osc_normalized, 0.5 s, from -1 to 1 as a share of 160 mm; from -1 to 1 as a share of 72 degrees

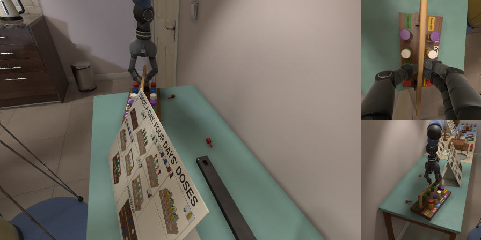R 682 7 178, -7 5 -100, -84 54 9, 8, tips 0 -17 176, 15 13 178, -15 14 178. Camera 337 -680 543, 51 59 -62, 79 -62 6

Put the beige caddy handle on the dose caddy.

[0.000, 0.000, 0.000, 0.000, 0.000, 0.000, 0.48, 0.000, -0.098, 0.002, 0.000, 0.112, 0.002, 0.000, 0.111, 0.001]
